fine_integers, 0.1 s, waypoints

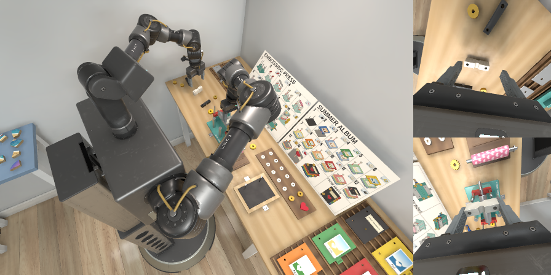R 501 91 190, -1 0 -100, -99 11 1, 69. L 543 506 81, 0 0 -100, 98 19 0, 86. Base. Camera 67 -413 1027, 27 47 -84, 84 -54 -4
50103,9115,19018,20908,-23384,-47,6871,54276,50621,8064,-20021,-24189,50,8587,0,0,0

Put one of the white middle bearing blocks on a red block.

49981,8983,18608,20807,-23499,-49,5895,54270,50661,7997,-20020,-24189,45,8587,-1,0,12
